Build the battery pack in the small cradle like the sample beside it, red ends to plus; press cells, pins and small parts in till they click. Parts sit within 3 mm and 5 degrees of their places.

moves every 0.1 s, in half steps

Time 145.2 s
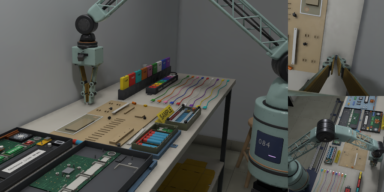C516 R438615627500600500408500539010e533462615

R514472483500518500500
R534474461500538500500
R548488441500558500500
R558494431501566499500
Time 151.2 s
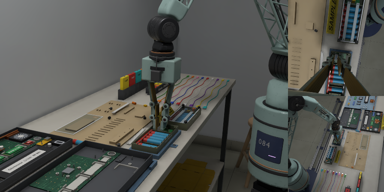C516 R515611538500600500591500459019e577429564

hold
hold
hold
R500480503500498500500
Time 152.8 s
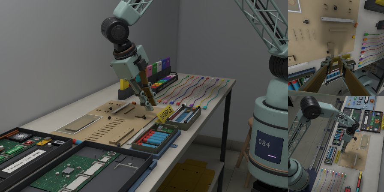C516 R507604578542587527543455578021e553444573

R487504578488436453500
R487506578485440450500
R485506579482442448500
R485508579478446446500
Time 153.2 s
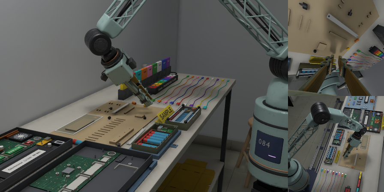C516 R504605595558573536488464592021e538457577

R487506578478448446500
R487506572479456450500
R490506558482464456500
R493508547486472466500
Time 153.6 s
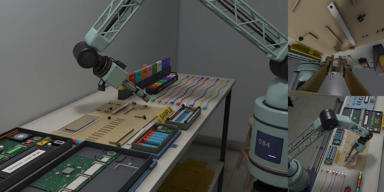C516 R502606609569558543453491588021e526471582

R494510531490480476500
R496512521494486486500
R497514511499492493500
R500510506500496497500
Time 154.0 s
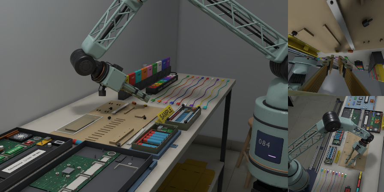C516 R501608613571554546445500584021e522477583

R500510503
R501508501
R500506500
R500504500
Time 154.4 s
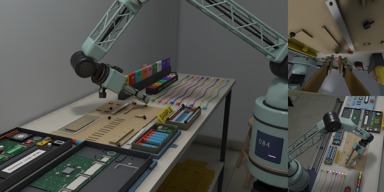C516 R501610613571553547445500583021e521478583

R500504500
hold
hold
hold
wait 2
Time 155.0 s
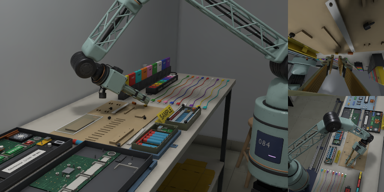C516 R501610613570553547445500583021e521478583

R500508500
R500516500
R500518503
R501514501
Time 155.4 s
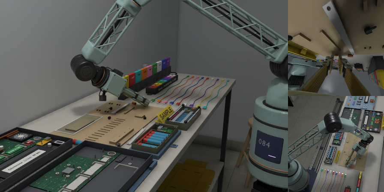C516 R501613614571553547445500583021e520480583

R500508500500502500500
hold
R499500501500500500500
R500500500
R500500500500500500486
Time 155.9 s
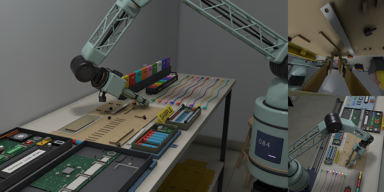C516 R501614614571553546445500584021e519481583

hold
hold
hold
hold
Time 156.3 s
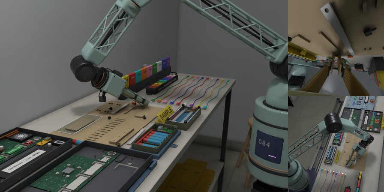C516 R501614614571553546445500584013e519481583

hold
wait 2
R501488501487500504500
R501478504472502511500
R504480507450508521500
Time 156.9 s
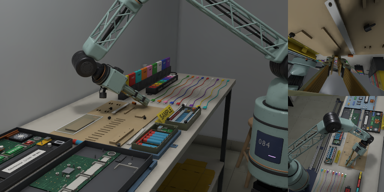C516 R501611614569559541445506583013e523475586

R506490511435510528500
R507494513432510536500
R507494510436510543500
R508496509446510551500
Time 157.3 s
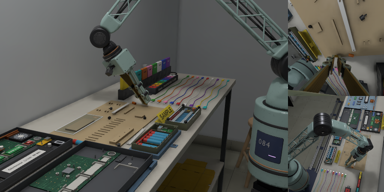C516 R503610616554584504445531577013e539454607

R508496509456512555500
R510496507470512558500
R511498503484512558500
R511500500495514558500
